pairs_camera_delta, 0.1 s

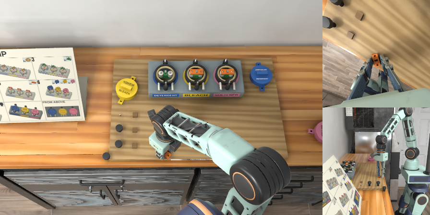R 13 154 1249, -1 42 91, 67 -67 32, 29. Base. Camera 1239, 1 -42 -91

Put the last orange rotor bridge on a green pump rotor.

position x=+0 y=+0 z=+0 grip=-20
